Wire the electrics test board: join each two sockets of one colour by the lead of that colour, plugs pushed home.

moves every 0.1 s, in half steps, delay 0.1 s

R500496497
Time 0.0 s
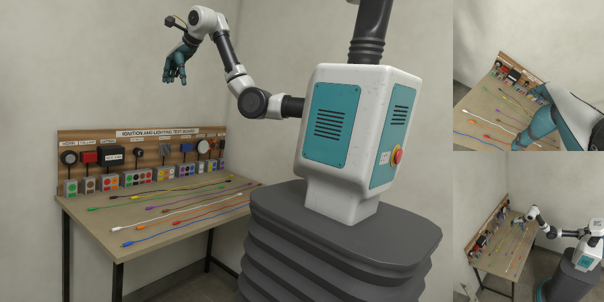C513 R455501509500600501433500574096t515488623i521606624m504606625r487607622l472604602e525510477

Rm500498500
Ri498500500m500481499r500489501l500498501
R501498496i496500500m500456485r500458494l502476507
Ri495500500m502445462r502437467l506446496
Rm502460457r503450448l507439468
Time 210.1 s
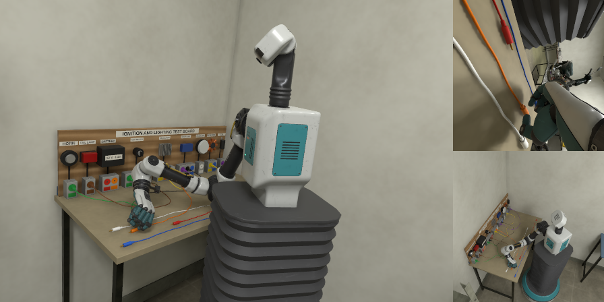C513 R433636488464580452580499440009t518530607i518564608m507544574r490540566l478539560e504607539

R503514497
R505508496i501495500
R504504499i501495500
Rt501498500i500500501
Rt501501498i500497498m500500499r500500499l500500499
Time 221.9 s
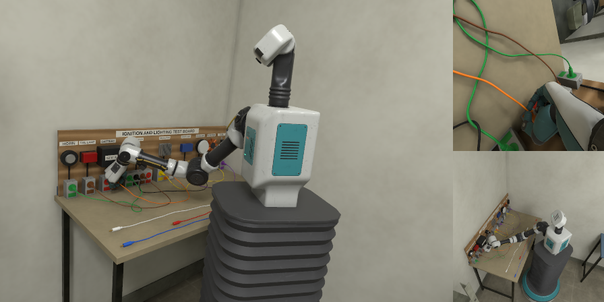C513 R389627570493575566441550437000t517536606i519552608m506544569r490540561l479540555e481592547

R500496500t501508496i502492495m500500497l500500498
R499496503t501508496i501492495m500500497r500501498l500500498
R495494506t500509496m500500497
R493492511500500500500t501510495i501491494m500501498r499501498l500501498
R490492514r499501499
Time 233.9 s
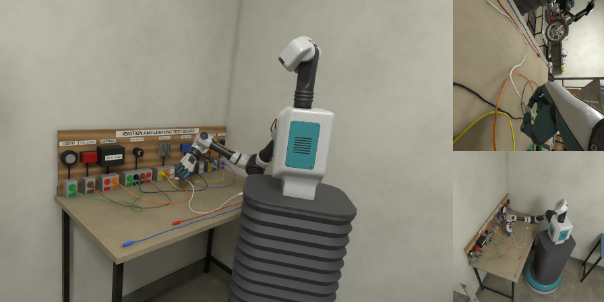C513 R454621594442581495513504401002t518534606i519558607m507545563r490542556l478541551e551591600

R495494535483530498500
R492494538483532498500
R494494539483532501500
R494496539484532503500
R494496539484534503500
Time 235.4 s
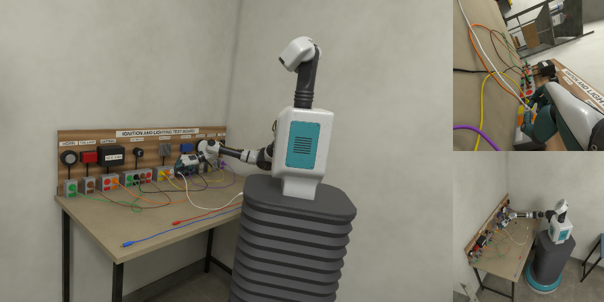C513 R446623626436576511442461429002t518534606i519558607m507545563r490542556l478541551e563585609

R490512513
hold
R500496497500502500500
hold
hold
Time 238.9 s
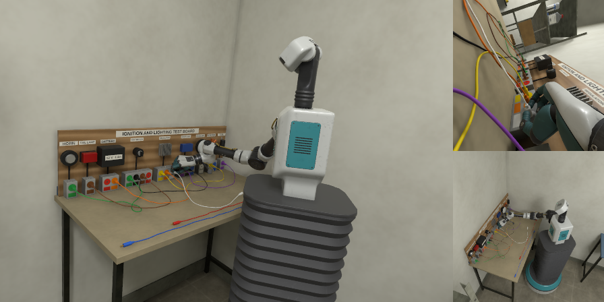C513 R440626634430571510447458426001t521536606i518558608m507545563r490543556l478542551e551584607

R490498513504492505500
R492496512503494503500t498522485i505477484
hold
R493496511
hold
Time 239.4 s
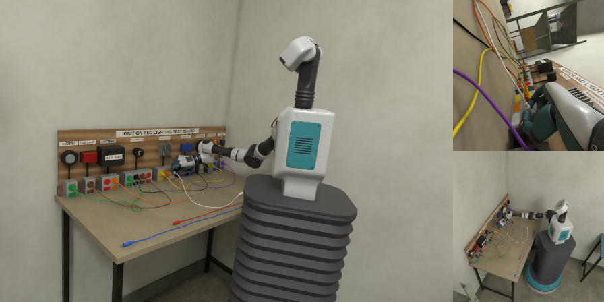C513 R439626634428569507452458423000t522536606i519558608m507545563r490543556l478542551e547582607

Rt499522485i505478485
hold
R495496507500508497500t499512493i502487493
R499494498495522491500t499500500i501499500
R502494493494524492500t499497500i499502500
R504492492495516497500t499495501i497504500
R509492489497506500500t499494502i498506500m500499503r500499502l500499501
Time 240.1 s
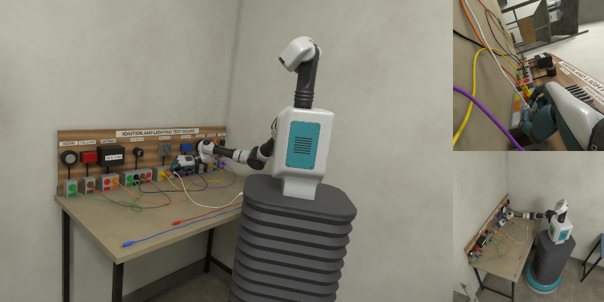C513 R440626635432572513442458430003t523535607i520559608m507545563r490543556l478542551e552584607

R520490480497506500500t497495500m500499507r500497503l501498504
R532480479498502501500t496498499i499502500m500498507r500498506l501499503
R538462484504492505500m500500506r500499504l501498505
R537454482509486505500m500500505r500500503l500500503
R533456467511490504500t499500500r500500502l500500503
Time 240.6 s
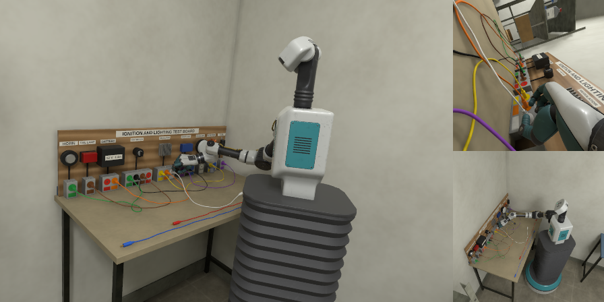C513 R446621631431571513442458430010t519529606i517564608m507543571r490540562l478540556e565581612

R523468462508494501500r500500502l500500502
R512482474r500500502
R502492490r500500502
Rr500500502l501500501
hold
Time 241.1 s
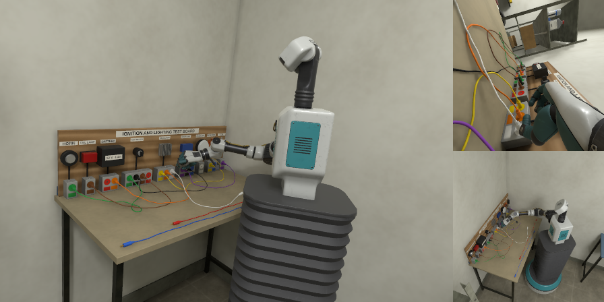C513 R450616626430570514445461426010t518529606i517564608m507543574r490540565l478540558e570578615

B499500500
Rl500499501 B491499499
B478498498
B469497497
B471497497
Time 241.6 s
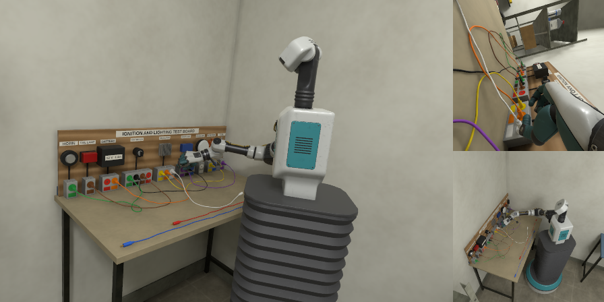C513 R454617626431571514445461426010t518529606i517564608m507543574r490540566l478539560e579578615

B484498498
hold
hold
hold
hold
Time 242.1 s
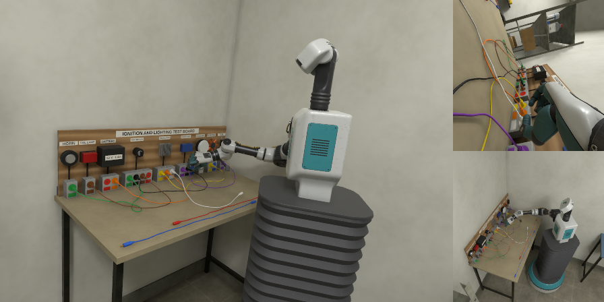C513 R461616626430570514445461426010t518529606i517564608m507543574r490540566l478539560e582579614

hold
hold
hold
hold
hold
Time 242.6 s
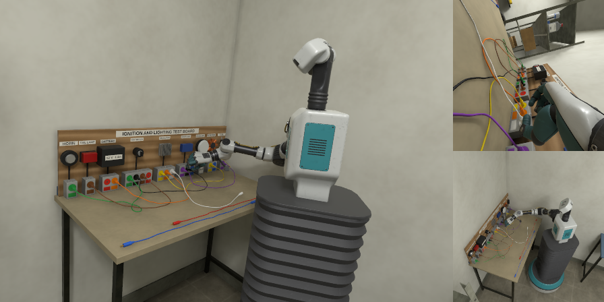C513 R462616626430570515445461426010t518529606i517564608m507543574r490540566l478539560e583578614

hold
R506498495502504496500
R512498492505508490500
R519496489505512488500
R522496489505516488500
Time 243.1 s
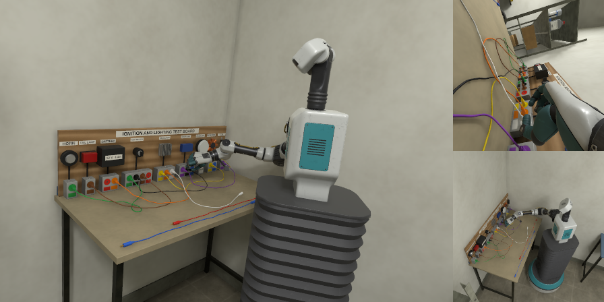C513 R464616626434573518441464428010t518529606i517564608m507543574r490540566l478539560e585578614

R527498488506518492500
R529500488506520495500
R529500488505520496500
R529500488505518496500
R529502488504518499500
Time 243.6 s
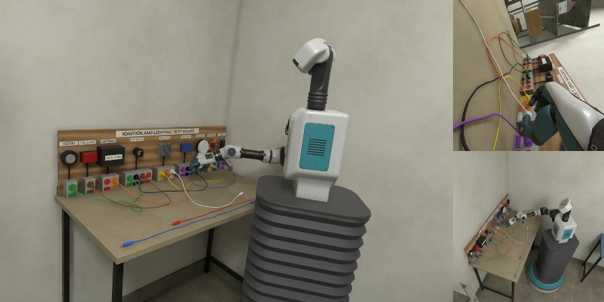C513 R471617624443576531428471437010t518529606i517564608m507543574r490540566l478539560e594579612

R531502487504520499500
R531502487506520498500
R534502487505522496500
R538504486505524496500
R542506485506528495500
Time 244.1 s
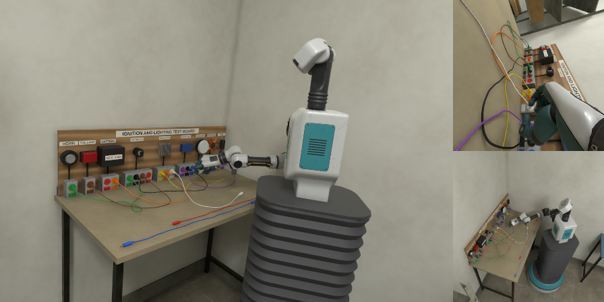C513 R479618622451576543417475450010t518529606i517564608m507543574r490540566l478539560e602582608

R548506483506532495500
R555506482505536493500
R561506482505538493500
R564504482502538493500
R567504483502538493500
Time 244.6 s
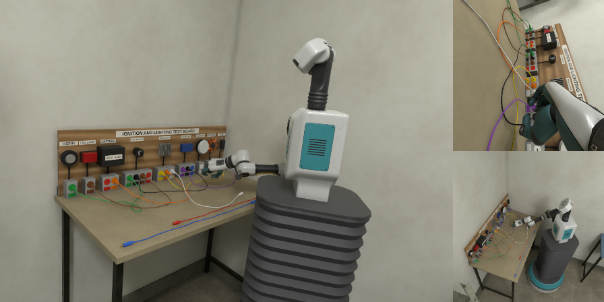C513 R492620619468576557406481472010t518529606i517564608m507543574r490540566l478539560e609588600

R568506484499538493500
R569508483498538491500
R568508484497536490500
R568508484497536490500
R565510484497538490500
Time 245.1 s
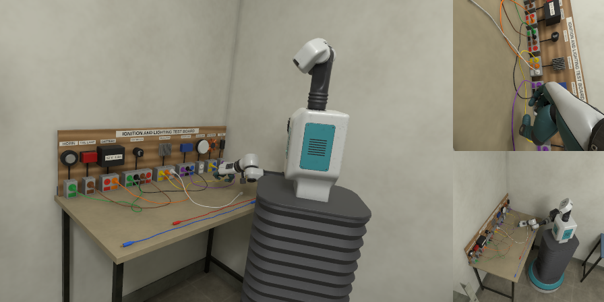C513 R513623615495578562401488508010t518529606i517564608m507543574r490540566l478539560e618596583

R565512484495538488500
R561514485494536490500
R556518486495534491500
R551522488495532491500
R539524490496526493500
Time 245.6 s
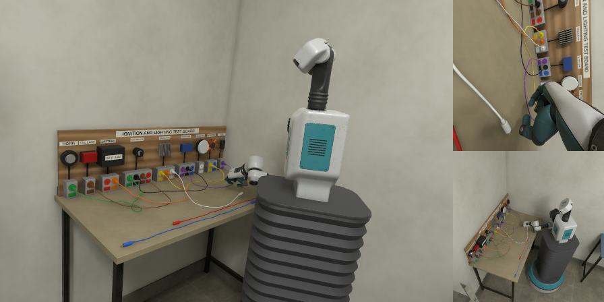C513 R529626611519580557407496536010t518529606i517564608m507543574r490540566l478539560e620600569

R528524492498518494500
R513514494
R503504497
hold
hold
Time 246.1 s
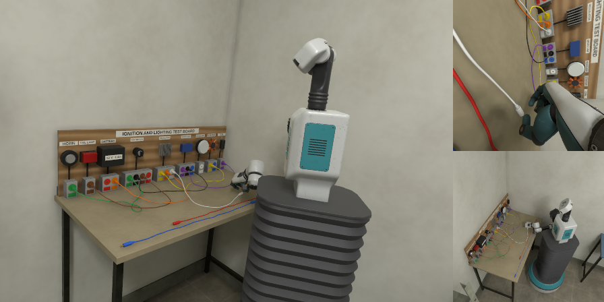C513 R536631610529580552413500549010t518529606i517564608m507543574r490540566l478539560e621602563

hold
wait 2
R496498498500502500500
hold
R496498498
hold
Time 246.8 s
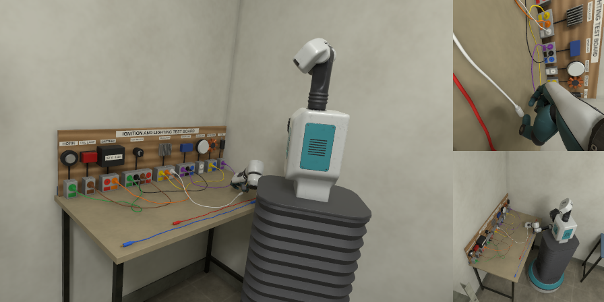C513 R535631610529580552413500549010t518529606i517564608m507543574r490540566l478539560e620602563

hold
hold
R502516496
R503532495
R503534495
R500524497t500505500i501495500
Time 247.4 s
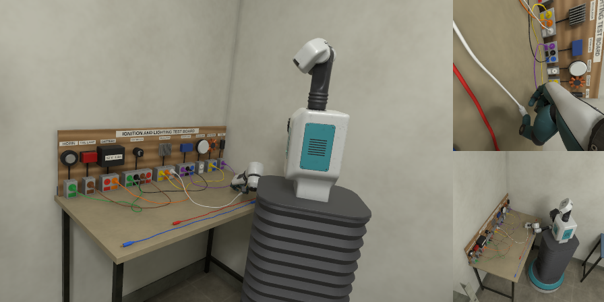C513 R536635610530580552413500549010t518529606i517564608m507543574r490540566l478539560e621602560

R499516498
R496508498500498500500i501495500
Rt500502500i501495500
R500506497
Rt500498500i500498500
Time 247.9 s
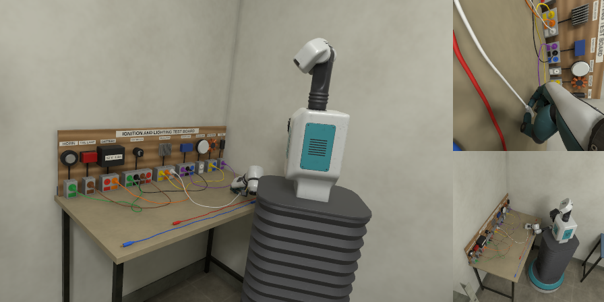C513 R535637610528580552413499549003t517534606i518560608m507543574r490540566l478539560e621602560

Rt501501499i501497499l501500499
Rt501505497i501494497m500500497r500500497l501500497
Rt502509496i502491496
Rm500500497r500500497l501500497
R498494501500498497500t501508497i502491497m500500497r500500497l501501497
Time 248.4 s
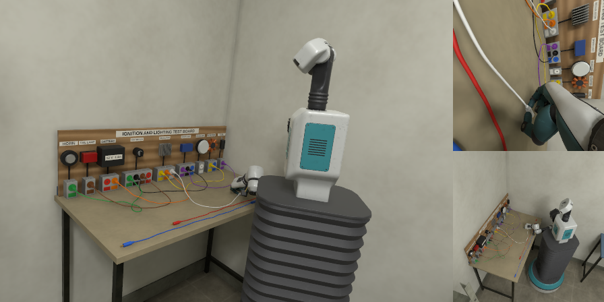C513 R536637610528580552413499549001t518535605i519559607m507543571r490540563l479539557e621602560

R489472512499492496500i501491496m500500497
R474450528498482491500t501509496i501490496m500500497r500500497l500500498
R455442543500472487500t501507497i501492497m500500497r500500497l500500498
R443448554500468482500t500504498i501495498m500500497l500500498
R436458557503468479500m500500497r500501498l500501498
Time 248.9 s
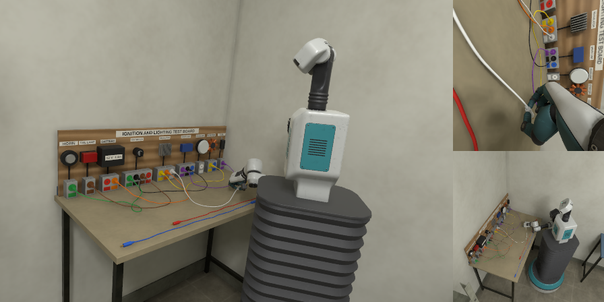C513 R530629616526579556407506536001t518535606i519558608m507543566r490540559l479540553e617597582

R433466557506468476500
R436478554505468475500t500506497i501494497m500501498r500501499l500501499
R439484555502468477500i501493496r499501499l500501499
R444488555500466479500t501508496m500501499
R450492556499466480500t501509496i502492495r500501499l500501499
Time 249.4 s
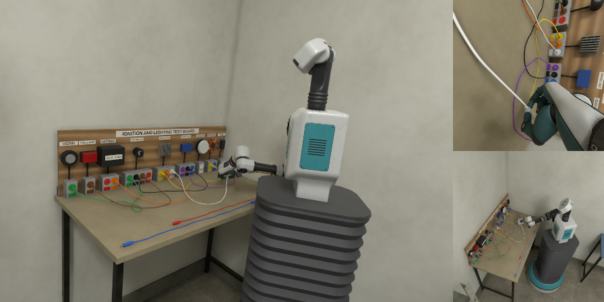C513 R514623632525572565404525509002t517534606i518558608m507544563r490541557l478541552e602589602

R454494554496466483500t501510495i502491494r500502499
R456492553493464485500
R460492552491464487500
R462492551492462488500
R463494552494462490500
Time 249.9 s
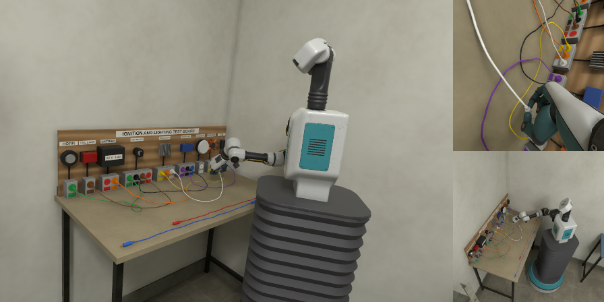C513 R502622647515572568411539478002t518535606i519558608m507545563r490543556l478542551e593578613

R463494552494462492500
R463494550495462494500
R463496550499464496500
R463502550500466494500
R464506547505468493500t501508496i502491495
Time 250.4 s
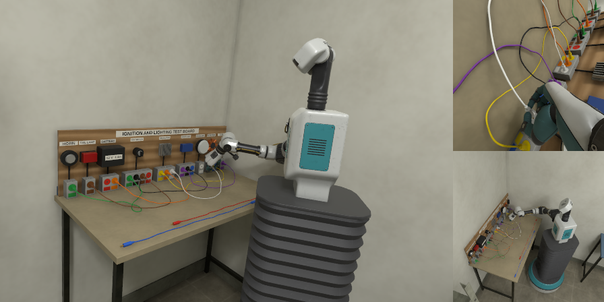C513 R493621659500574567424543452002t518535606i519558608m507545563r490543556l478542551e585576615

R464512544506470492500t501505498i501494497
R467518538508476494500t500504498i500496497
R471520530506482495500i500495497
R480516520505490496500t500505498i501494497
R491506508
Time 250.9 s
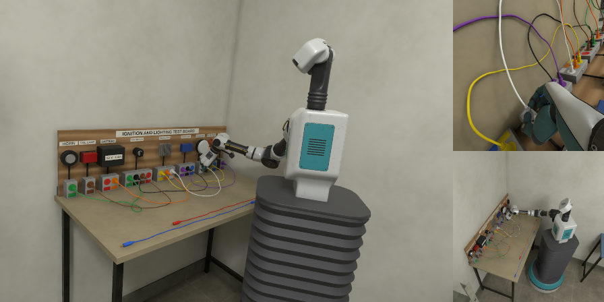C513 R483626671488572568440550437002t518534606i518558608m507545563r490543556l478542551e565582609

Rt501504499i501496498
hold
hold
Rt500504498
hold
